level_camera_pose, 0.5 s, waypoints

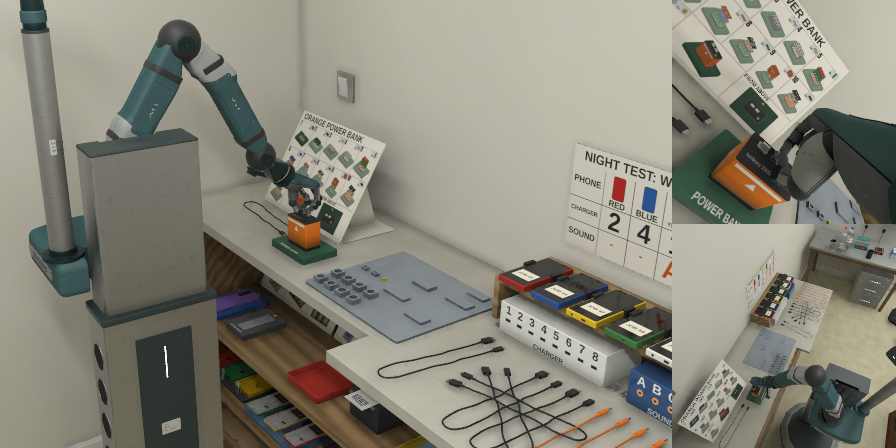R -67 855 2152, 16 99 2, 81 -14 57, 0, tips 18 38 105, 19 53 107, 6 45 62. Base. Camera 960, 0 38 93, 100 0 0
R483714788516599502581486557000t500500500i500500500m500500500 B500500500

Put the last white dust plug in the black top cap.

Rt500504498i501498499m500499501
